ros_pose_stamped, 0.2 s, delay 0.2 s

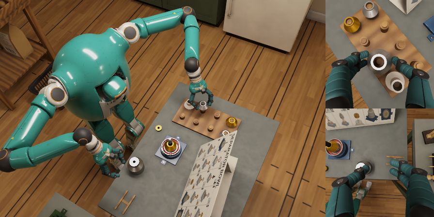R 432 -269 200, 47 13 -87, 26 -97 0, 46, tips 0 -32 145, 12 31 146, -12 31 147. L 484 274 85, 45 -16 -88, -48 -87 -8, 52, tips 0 35 145, 12 -32 147, -12 -36 147. Base. Camera 950 -455 1397, -40 37 -84, 76 65 -7
right_pose: {position: {x: 0.4319, y: -0.2693, z: 0.2002}, orientation: {x: -0.960, y: -0.125, z: -0.249, w: 0.034}}
right_gripper: {position: 0.0458}
right_thumb: {thumb_x: 0.0000, thumb_y: -0.0321, thumb_z: 0.1452}
right_index: {index_x: 0.0115, index_y: 0.0308, index_z: 0.1465}
right_middle: {middle_x: -0.0115, middle_y: 0.0307, middle_z: 0.1468}
left_pose: {position: {x: 0.4841, y: 0.2736, z: 0.0850}, orientation: {x: 0.936, y: -0.250, z: 0.247, w: 0.022}}
left_gripper: {position: 0.0524}
left_thumb: {thumb_x: 0.0000, thumb_y: 0.0355, thumb_z: 0.1453}
left_index: {index_x: 0.0115, index_y: -0.0320, index_z: 0.1467}
left_middle: {middle_x: -0.0115, middle_y: -0.0361, middle_z: 0.1466}
base: {forward: 0.0000, left: 0.0000, turn_left: 0.000}

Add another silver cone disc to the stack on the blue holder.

right_pose: {position: {x: 0.4320, y: -0.2694, z: 0.1998}, orientation: {x: -0.960, y: -0.125, z: -0.249, w: 0.034}}
right_gripper: {position: 0.0460}
right_thumb: {thumb_x: 0.0000, thumb_y: -0.0314, thumb_z: 0.1459}
right_index: {index_x: 0.0115, index_y: 0.0310, index_z: 0.1465}
right_middle: {middle_x: -0.0115, middle_y: 0.0310, middle_z: 0.1469}
left_pose: {position: {x: 0.4855, y: 0.2012, z: 0.1298}, orientation: {x: 0.936, y: -0.252, z: 0.245, w: 0.023}}
left_gripper: {position: 0.0374}
left_thumb: {thumb_x: 0.0000, thumb_y: 0.0322, thumb_z: 0.1447}
left_index: {index_x: 0.0115, index_y: -0.0316, index_z: 0.1466}
left_middle: {middle_x: -0.0115, middle_y: -0.0304, middle_z: 0.1459}
